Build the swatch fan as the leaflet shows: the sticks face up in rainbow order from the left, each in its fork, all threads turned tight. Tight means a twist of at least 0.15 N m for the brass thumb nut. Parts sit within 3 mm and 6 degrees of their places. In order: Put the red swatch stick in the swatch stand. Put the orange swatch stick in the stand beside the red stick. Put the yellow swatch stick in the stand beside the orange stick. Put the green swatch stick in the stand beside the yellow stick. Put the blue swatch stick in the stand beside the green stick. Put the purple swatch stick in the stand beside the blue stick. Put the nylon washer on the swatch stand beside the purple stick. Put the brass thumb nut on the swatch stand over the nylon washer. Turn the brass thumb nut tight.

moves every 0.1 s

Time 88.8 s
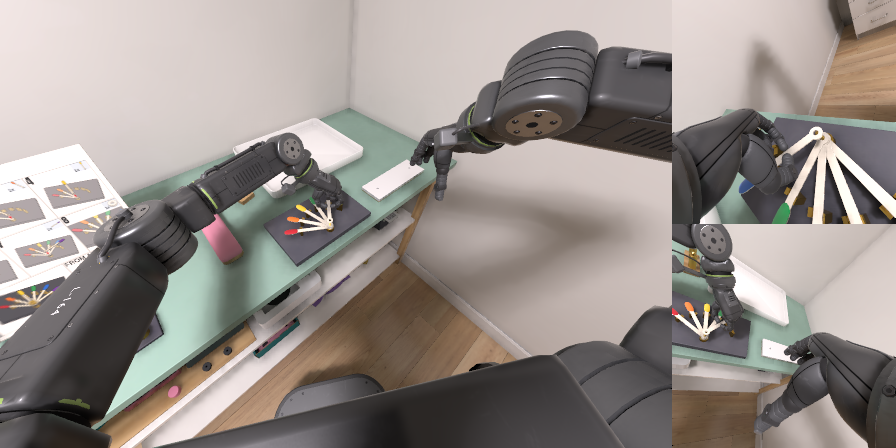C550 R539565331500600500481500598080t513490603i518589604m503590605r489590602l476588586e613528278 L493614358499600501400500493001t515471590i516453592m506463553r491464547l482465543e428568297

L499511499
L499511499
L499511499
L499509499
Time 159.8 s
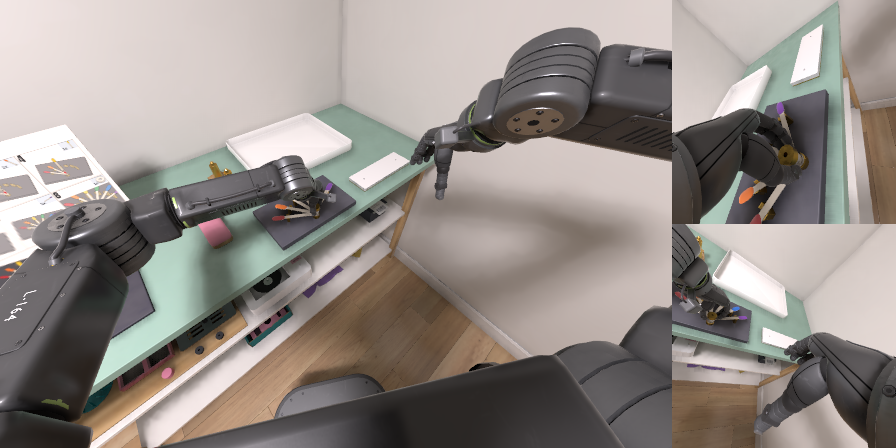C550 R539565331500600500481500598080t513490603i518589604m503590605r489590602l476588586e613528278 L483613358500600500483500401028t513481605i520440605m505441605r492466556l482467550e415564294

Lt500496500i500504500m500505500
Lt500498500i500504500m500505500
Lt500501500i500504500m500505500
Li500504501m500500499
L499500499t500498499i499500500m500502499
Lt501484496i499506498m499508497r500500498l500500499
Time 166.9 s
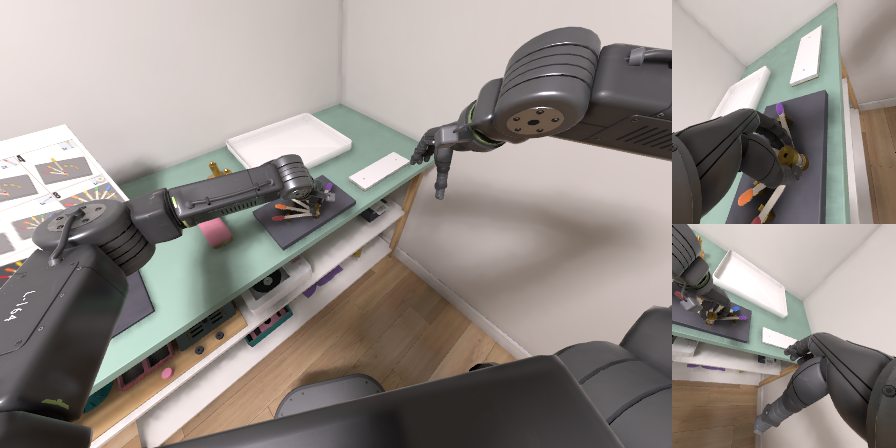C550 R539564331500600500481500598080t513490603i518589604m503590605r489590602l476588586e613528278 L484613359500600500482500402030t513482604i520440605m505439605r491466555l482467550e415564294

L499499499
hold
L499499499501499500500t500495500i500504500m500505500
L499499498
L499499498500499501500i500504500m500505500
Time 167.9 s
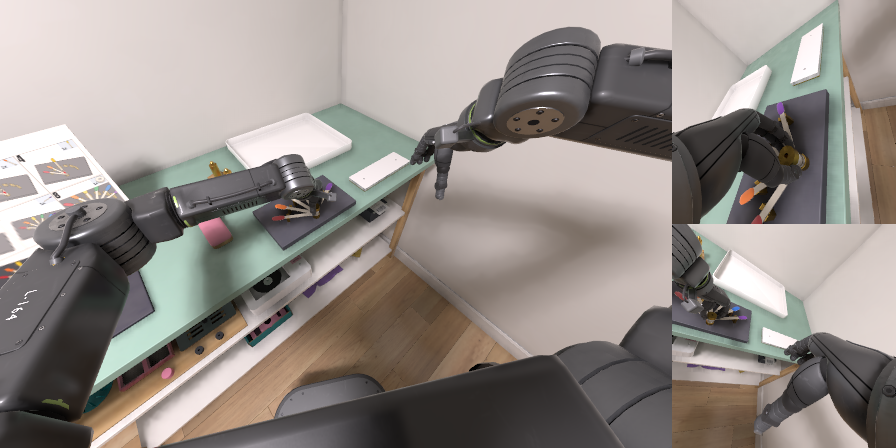C550 R539565331500600500481500598080t513490603i518589604m503590605r489590602l476588586e613528278 L483613359499600500483500401023t513482605i520447605m506445606r491466555l482467550e416564294

Lt502474492i498511496m499513495r500500498l501500498
Lt502474492m499513495
Li498512496m499513495r500500498
Lr500500498l501500498
Lr500500498
Lt501476491i499512496r500500498l500500498
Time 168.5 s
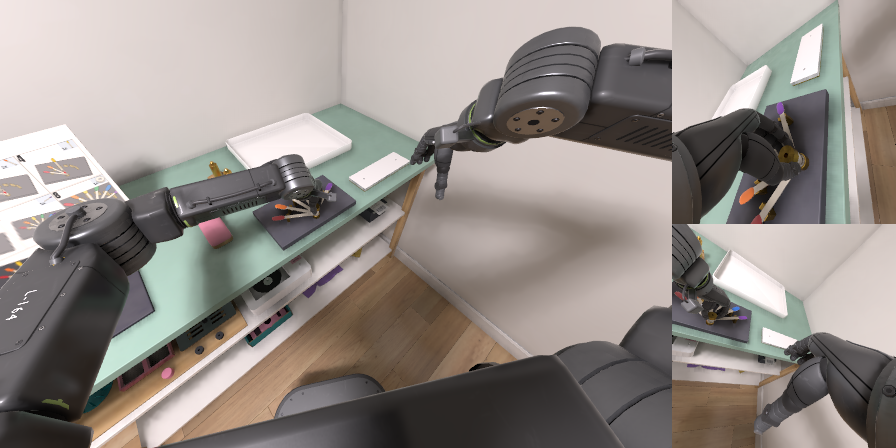C550 R539564331500600500481500598080t513490603i518589604m503590605r489590602l476588586e613528278 L483613359499600500483500401018t514478605i520447605m504447605r491466551l482467546e415564294

hold
Lr500500498l500500498
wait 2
L499499499501503499500r500499498l500499499
L499499498501508499500
L499499498500514499500t500475490i498513495m500513494
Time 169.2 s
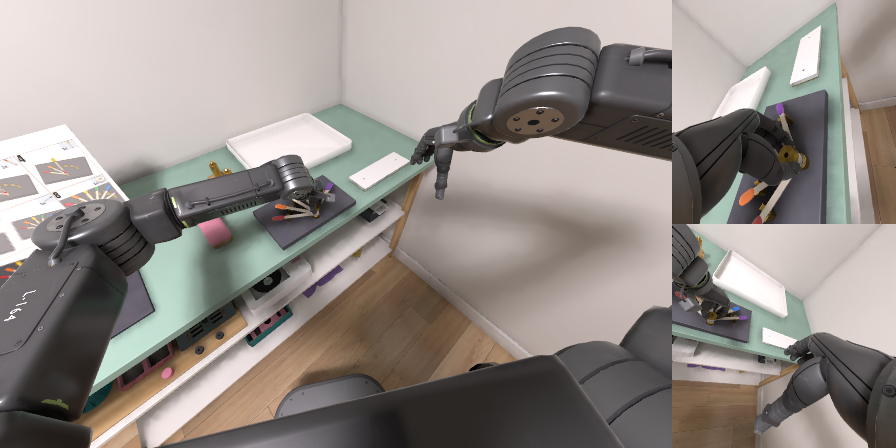C550 R539564331500600500481500598080t513490603i518589604m503590605r489590602l476588586e613528278 L483613359500600501480501402018t514478604i520447605m504448605r492466548l482467544e415564294

L500499498500517499500r500499499l500499499
L499499499500518500500t499472489i497515494m501515493
L499499499500518500500t500469487i497515494m501517492r500499499
L499499499500518500500t500468485i497516493m500517491r500499499l500499499e495496498
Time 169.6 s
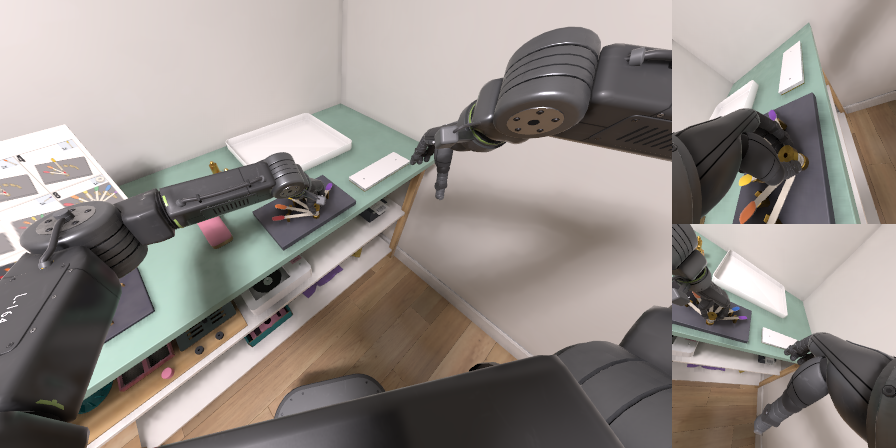C550 R539564331500600500481500598080t513490603i518589604m503590605r489590602l476588586e613528278 L484613359500600500461500408017t516477604i520448605m506447605r492465547l482466543e412564293

L499499498500518499500t498468485
L499499498500516499500i498516494
L498499499500512500500
L498499500500508500500
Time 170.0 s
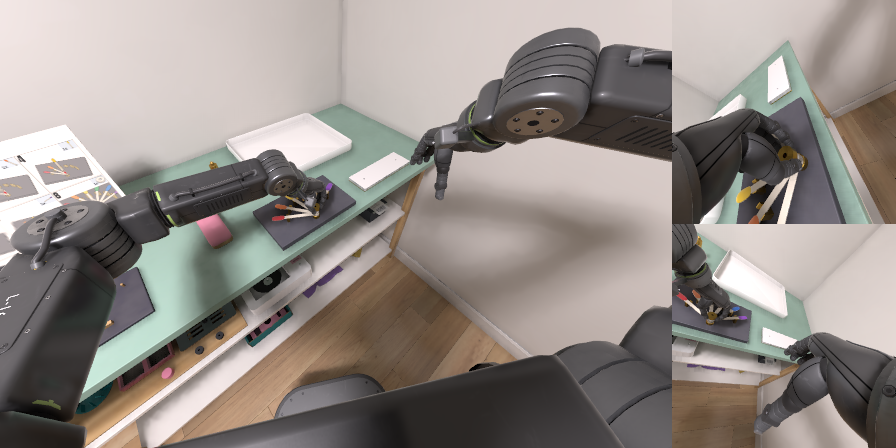C550 R539565331500600500481500598080t513490603i518589604m503590605r489590602l476588586e613528278 L484613358501600500446500416015t517476604i520448605m503448605r492464547l481465542e411564292

L498499500500507500500t495470486m501517491
L498499499500506500500
L497499500500506500500
L497499501500508500500t494471486i496513494m505518490
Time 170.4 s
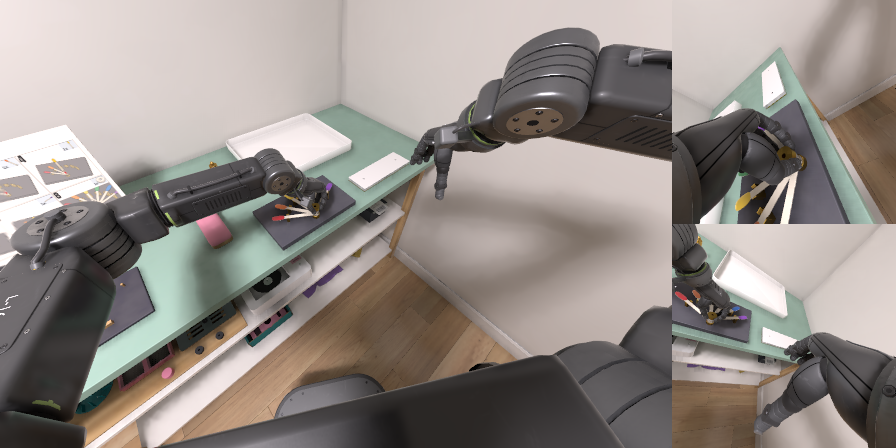C550 R539565331500600500481500598080t513490603i518589604m503590605r489590602l476588586e613528278 L484613358500600500439500421013t517475603i521451604m499449604r492464547l481465542e411564293

L497499501500512500500
L497499501501515500500t492471486
L497499500501517500500
L497499500500518500500t490470486m502518491
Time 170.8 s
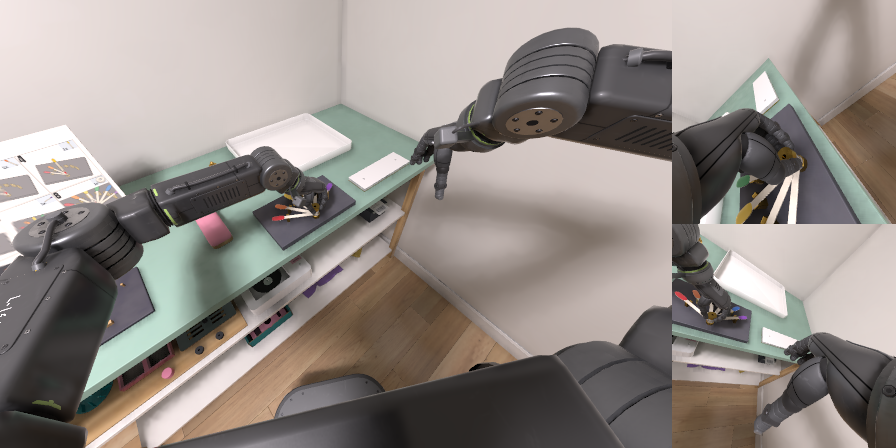C550 R539565331500600500481500598080t513490603i518589604m503590605r489590602l476588586e613528278 L484613358501600500427501432014t518475604i519451604m503448605r492464547l481465542e411564293

L498499500500495500500
hold
Lt489471485i499512495m504520488
hold
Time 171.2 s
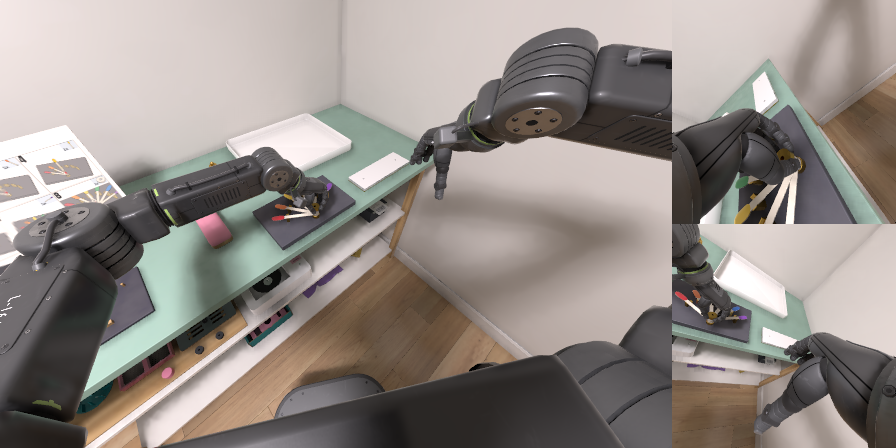C550 R539565332500600500481500598080t513490603i518589604m503590605r489590602l476588586e613528279 L484613358501600500429501429012t515475604i519453603m500448605r492464547l481465542e411564293

Lt491471486i499509496
Li498508497m500519490
L499499499500500500500m499518491
hold
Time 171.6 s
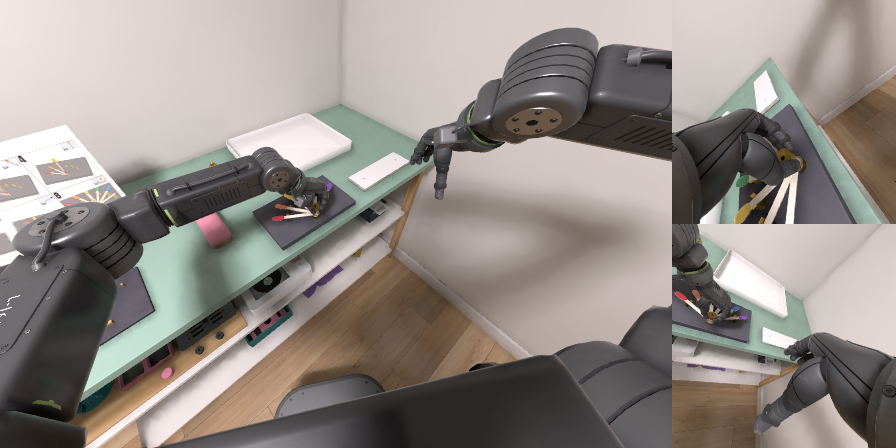C550 R539565332500600500481500598080t513490603i518589604m503590605r489590602l476588586e613528279 L484613358501600500430501428013t515476604i520453604m507447605r492464547l481465542e411564293

hold
Li499502499m496515493
hold
Li500499500m495516492
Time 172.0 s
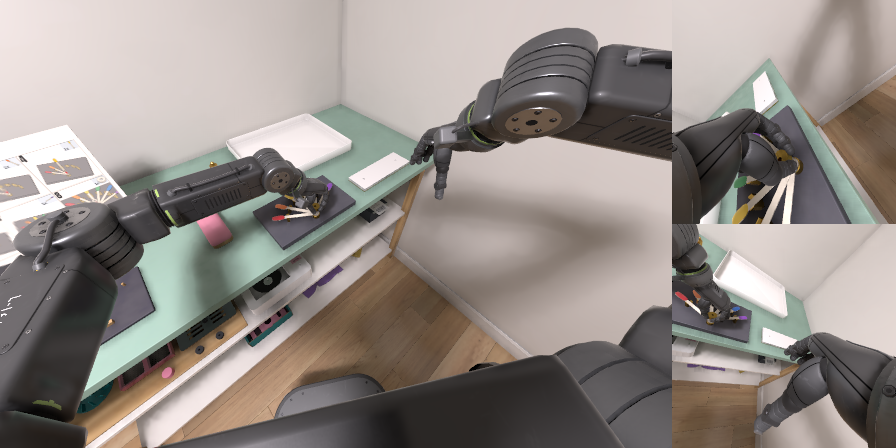C550 R539565332500600500481500598080t513490603i518589604m503590605r489590602l476588586e613528279 L485613357501600500430501429009t511474603i518458602m508447605r492464547l481465542e411564293

Lt496483494m498509496
Lt500499500i500501500m501501500
Lt500502500i500499500m503500500
Lt499502500m501499500
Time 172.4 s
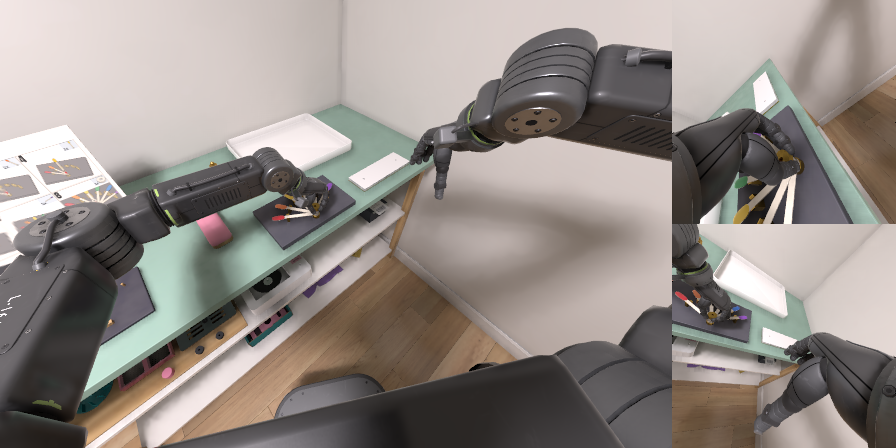C550 R539565332500600500481500598080t513490603i518589604m503590605r489590602l476588586e613528279 L485613358501600500430501429013t514477604i519457602m509446606r492464547l481465542e411564293

L497500501t498501499i500498500m501498499
Lt498502499i500497500m501498499
Lt498506500i501488502m500494500r500500501l500500501
Lt498507501i501483503m498495500r500502505l501502504
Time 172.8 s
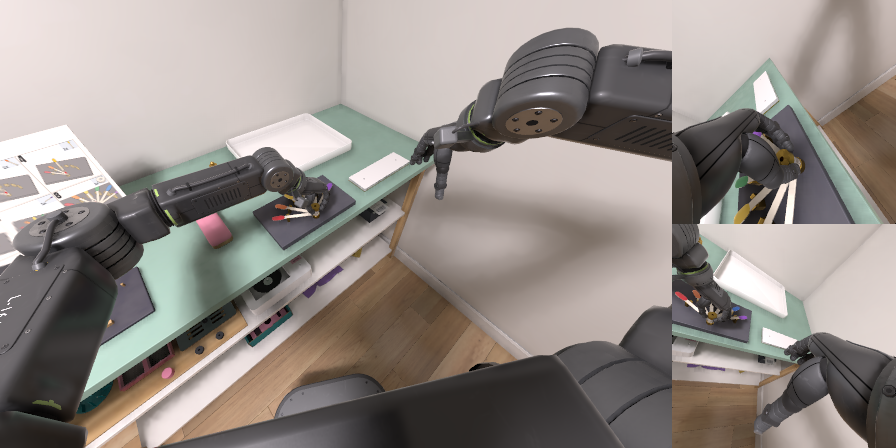C550 R539565332500600500481500598080t513490603i518589604m503590605r489590602l476588586e613528278 L485613358501600500430501429023t512481603i519449603m509441605r492464547l481465543e411564293

Li501482503r500501504l500501503
Lt500501501i500492502m497499500r500501503l501502505
Lt501498500i500499500r500502503
Lr500502503l501501503
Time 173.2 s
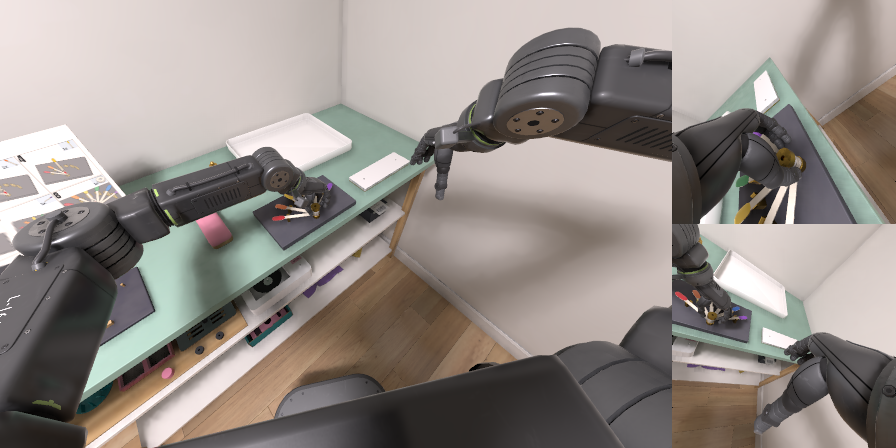C550 R539565331500600500481500598080t513490603i518589604m503590605r489590602l476588586e613528278 L485613358501600500430501429031t512483604i520438605m506439605r492467552l482467548e411564292

Li500502500
Ll500500501
Lr500499501l500500501
hold
L499499499500498500500
L497499500500485500500r500500501
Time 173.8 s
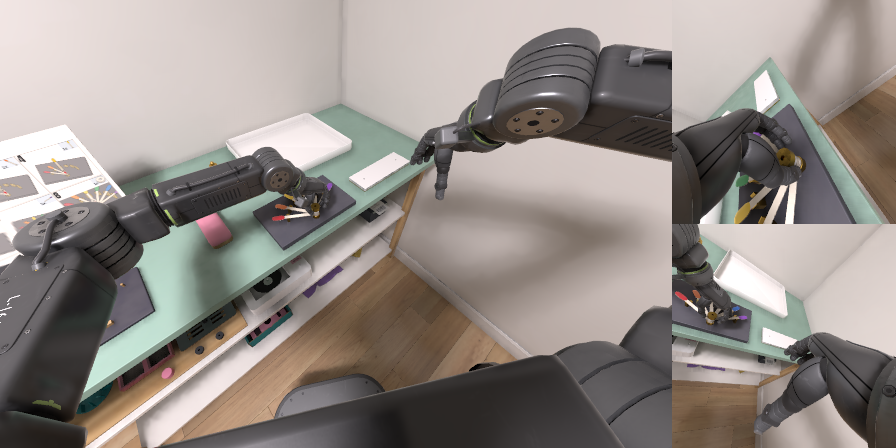C550 R539565331500600500481500598080t513490603i518589604m503590605r489590602l476588586e613528278 L485613358501600500431501428030t513482604i520440605m506439605r492466555l482467550e411564292

L495499502500468501500r500500501
L494499502500455501500
L495498503500452501500
L497498502501464500500
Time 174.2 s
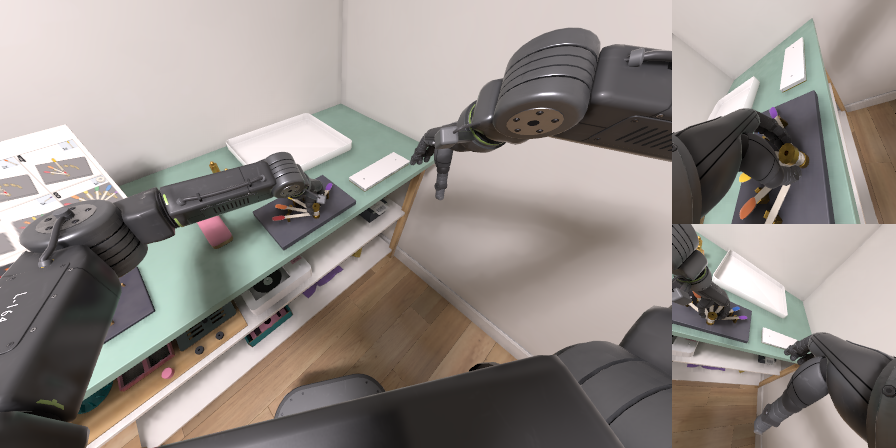C550 R539565331500600500481500598080t513490603i518589604m503590605r489590602l476588586e613528278 L483613359500600499466499406030t513482604i520440605m506439605r492467555l482467550e413564293

L499498501501480500500
L499499499
hold
hold
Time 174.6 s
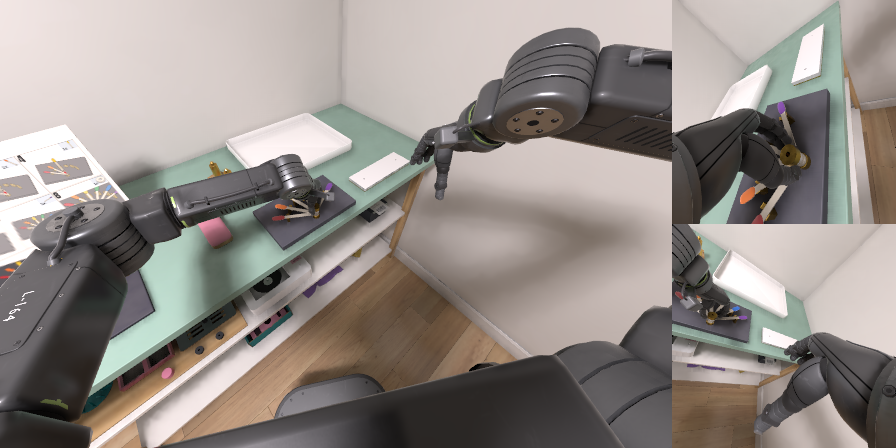C550 R539565331500600500481500598080t513490603i518589604m503590605r489590602l476588586e613528278 L483613359500600500483500401030t513482604i520440605m506439605r492467555l482467550e415564294

hold
L501500498
L503500498500500501500
hold
L501499498
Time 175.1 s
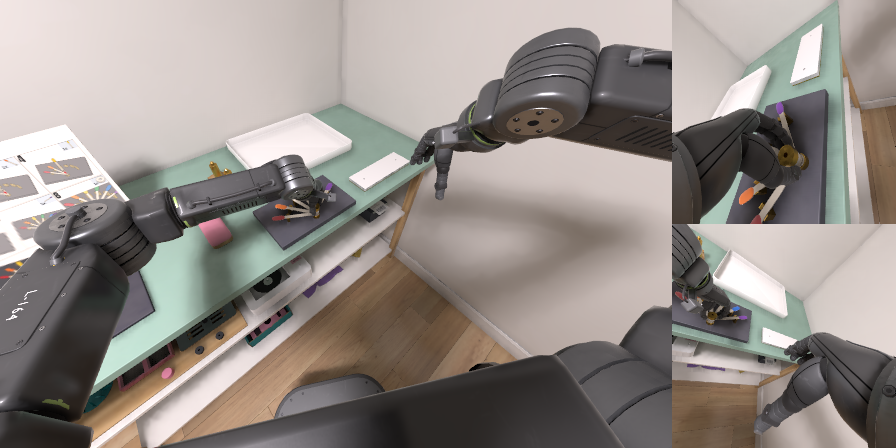C550 R539565331500600500481500598080t513490603i518589604m503590605r489590602l476588586e613528278 L484613359499600500483500401030t513482604i520440605m506439605r492467555l482467550e416564294

hold
hold
hold
L499499499500500499500t500496500i500506500m500505500
hold
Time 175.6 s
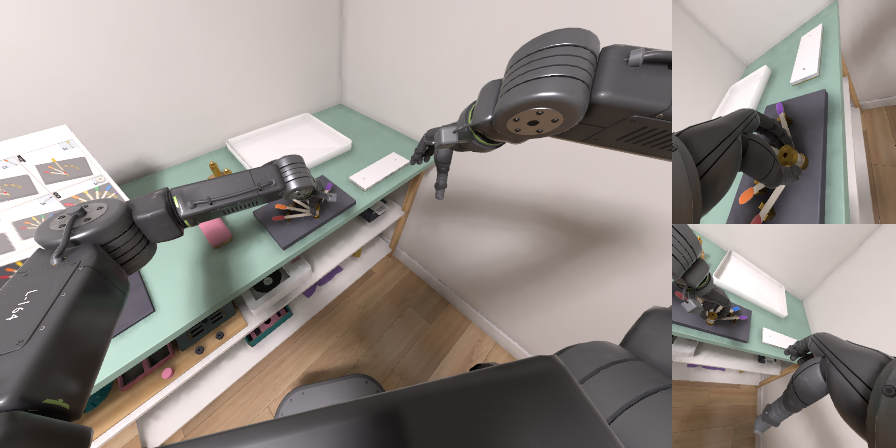C550 R539565331500600500481500598080t513490603i518589604m503590605r489590602l476588586e613528278 L484613359499600500483500401028t513481604i520441606m506440605r492467555l482467550e416564294

Lt500496500i500506500m500505500
Lt500501500i500506500m500505500
Li500506500m500505500
Lt500493499i499504499m499503499
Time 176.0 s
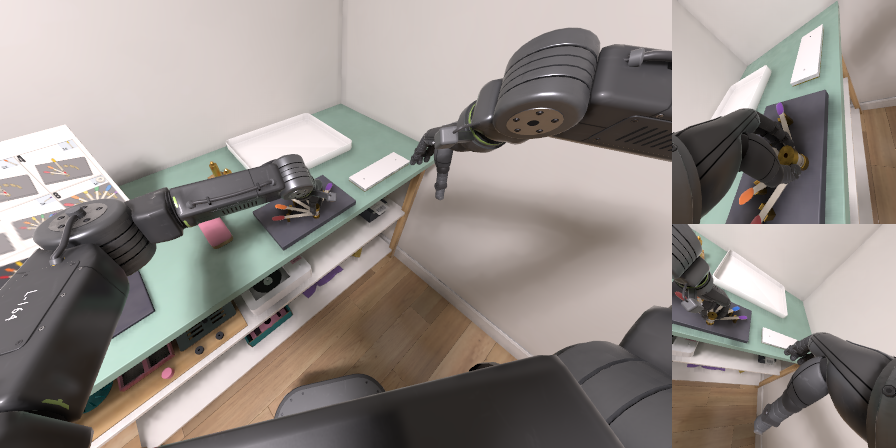C550 R539565331500600500481500598080t513490603i518589604m503590605r489590602l476588586e613528278 L484613359500600500483500401022t513481604i520447606m506446606r492467555l482467550e415564294

Lt502479494i498510496m499509496r500500498l500499498
Lt503468487i497515493m499514492l501500498
Lt504467485i498517492m499515492r500500497l501500498
Lt503467485i498519492m499517492l501500498
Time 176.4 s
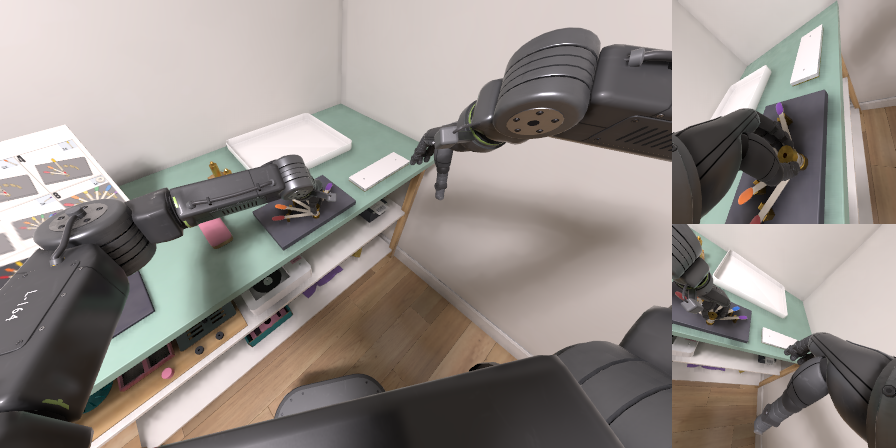C550 R539565331500600500481500598080t513490603i518589604m503590605r489590602l476588586e613528278 L484613359500600500483500401017t513477604i521448605m504446605r492467553l483467548e415564294

Lr500500498l500500498
Li495516493r500500498l500500498
Li493513495m502517492r500500498l500500498
hold
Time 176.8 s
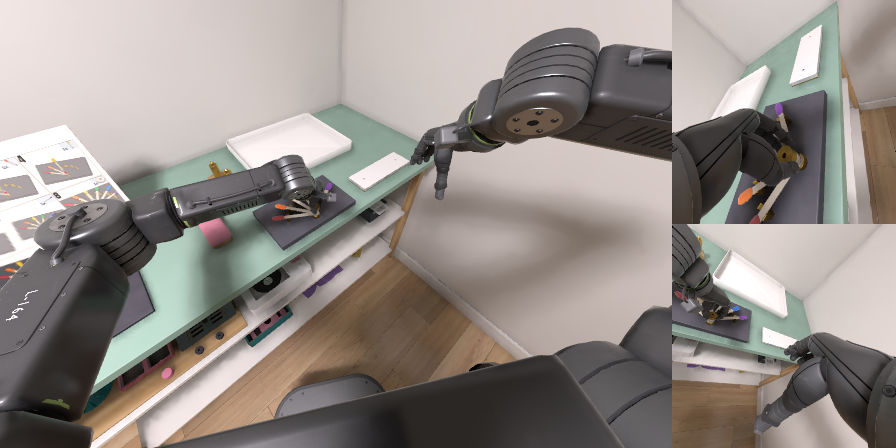C550 R539565331500600500481500598080t513490603i518589604m503590605r489590602l476588586e613528278 L484613359500600500483500401016t512477604i520450605m505446605r492467551l482467545e415564294

Li496515493r500500498l500499498
hold
hold
L497499499501502500500t505467485i497514494r499499499l500499499
L497499499501508500500
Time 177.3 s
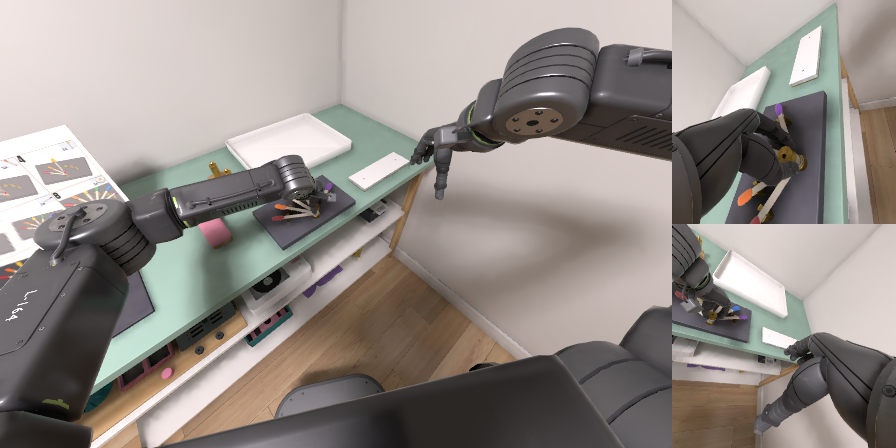C550 R539565331500600500481500598080t513490603i518589604m503590605r489590602l476588586e613528278 L484613359500600500483500402016t512477604i521451604m508446605r492467549l482466544e415564294

L497499499501513500500
L497499499500517500500
L497499499500518499500m496518491r500499499e492496497
L497499499500518499500
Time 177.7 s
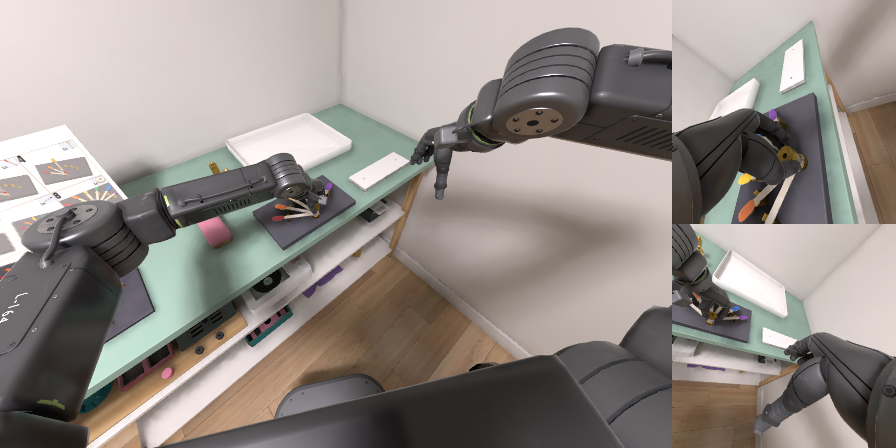C550 R539565331500600500481500598080t513490603i518589604m503590605r489590602l476588586e613528278 L484613358501600500464500407016t515476604i521450605m505446605r491465548l482465543e413564293

L498499499500518500500
L497499499500517500500
L497499499500518500500
L497499499501518500500
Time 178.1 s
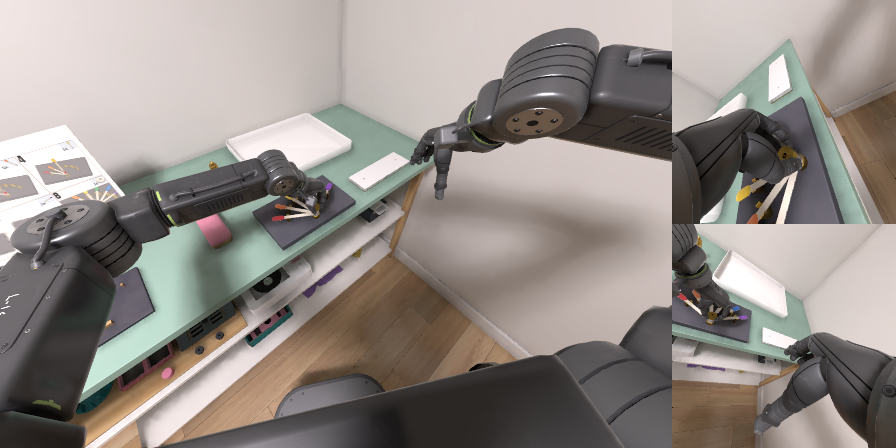C550 R539565331500600500481500598080t513490603i518589604m503590605r489590602l476588586e613528278 L484613358500600500445500416014t518475604i521449605m502447605r491465547l482465543e411563293

L497499499501518500500t497470485i496517493r500499499
L498499499500518500500
L498499500500518500500
L497499500500518500500t494471486i498519492r500499500
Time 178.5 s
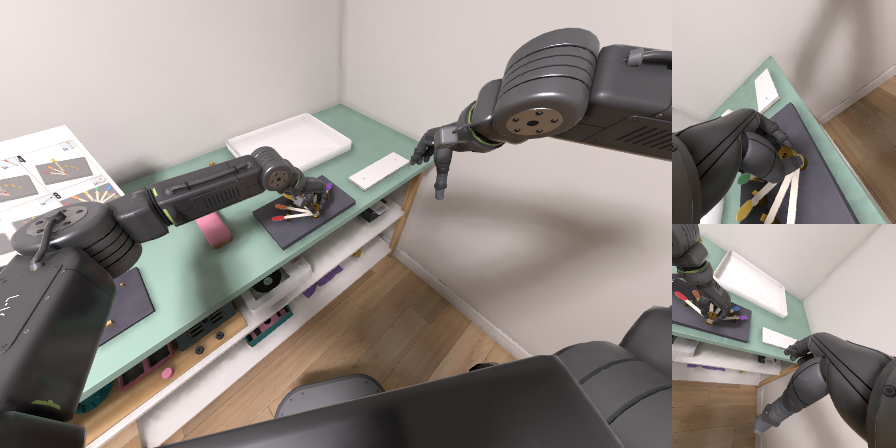C550 R539565331500600500481500598080t513490603i518589604m503590605r489590602l476588586e613528278 L484613358500600500429500430013t520474603i518448605m502448605r492464547l482465543e411564292

L497499500500518499500
L498499499500518500500t491471486
L498499499500516500500t489472486i495516493m503517491
L498499500500512500500
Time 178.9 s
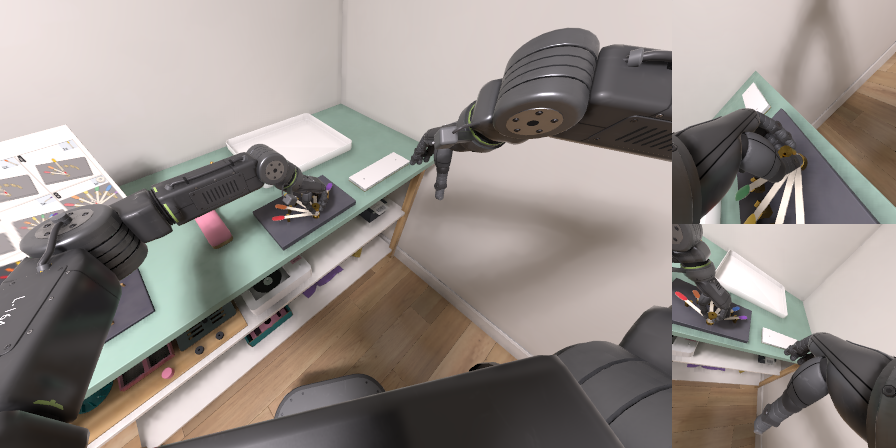C550 R539565331500600500481500598080t513490603i518589604m503590605r489590602l476588586e613528278 L484613358501600500417500445012t520473603i521451605m507446605r492464547l482465543e412565293

L498499500500509500500
L498499500500499500500t489473486i497512495m495516493
L497499503501497500500i499505498
Lt494477489i498508497m495519492
